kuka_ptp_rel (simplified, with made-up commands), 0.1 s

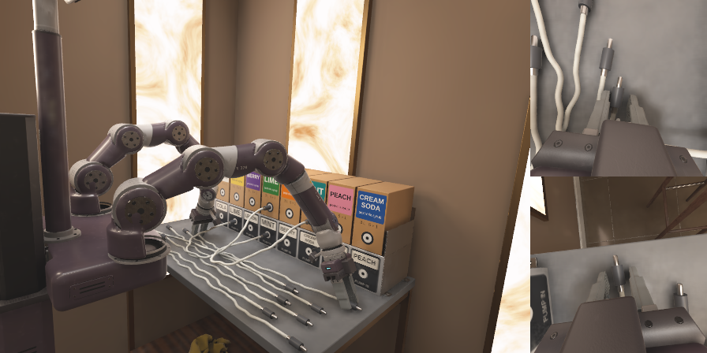R joints 19 59 12 71 -44 35 102, 535 -446 17, 4 -43 -90, -100 -8 -1, 34. L joints -2 41 29 84 -47 35 128, 485 268 17, 3 42 -91, 100 -9 -1, 29. Torso joints 662. Base. Camera -192 -848 488, 68 72 -16, 73 -68 5

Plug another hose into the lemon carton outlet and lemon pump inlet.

R: PTP_REL {A1 -0.01, A2 0.04, A3 -0.04, A4 -0.05, A5 0.05, A6 0.05, A7 -0.06}
L: PTP_REL {A1 0.00, A2 0.04, A3 -0.04, A4 -0.03, A5 0.06, A6 0.03, A7 -0.07}
L: GRIP(29.1)
